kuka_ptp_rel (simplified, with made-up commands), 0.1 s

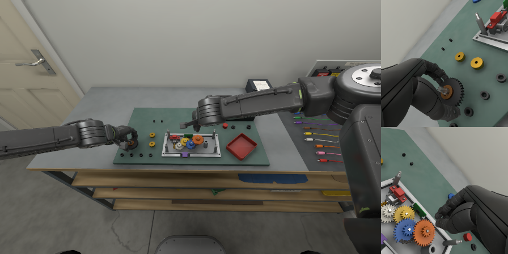R joints 100 27 -112 112 53 -64 89, 509 -25 115, 0 0 -100, 98 18 -1, 0, tips 13 34 105, 20 43 106, 6 44 105, -8 33 55, -18 33 50. L joints 99 68 -123 123 42 -46 67, 476 248 61, 0 0 -100, -98 18 0, 51, tips 12 -8 104, 20 -71 105, 6 -72 105, -9 -36 47, -18 -35 43. Torso joints 739. Base. Head 0 49. Camera 132 1 557, 66 0 -75, 0 -100 0

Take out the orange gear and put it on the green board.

R: PTP_REL {A1 -0.05, A2 0.04, A3 -0.03, A4 0.19, A5 -0.14, A6 -0.09, A7 0.17}
R: GRIP(0.1)
R: SET_index({index_x -0.5, index_y -1.1, index_z -0.7})
R: SET_little({little_x 0.4, little_y 0.0, little_z -1.0})
L: GRIP(36.6)
